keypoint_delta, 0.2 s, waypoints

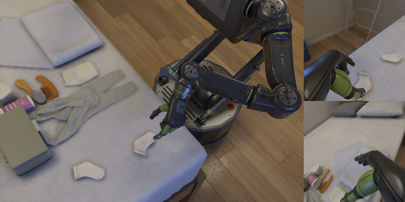R -182 717 991, -36 66 -67, -80 15 58, 96, tips 15 -12 123, 21 106 124, 4 106 125, -13 107 122, -28 104 102. L 74 897 513, -57 82 -8, -15 -1 99, 43, tips 15 -6 125, 15 -85 126, 6 -44 75, -10 -40 66, -21 -39 60. Camera 1015, 6 82 57, 100 -7 0

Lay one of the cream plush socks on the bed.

R500500500499500500499500500 L476521506506505472512504502t500490500i500512500m500500500r500500500l500500500
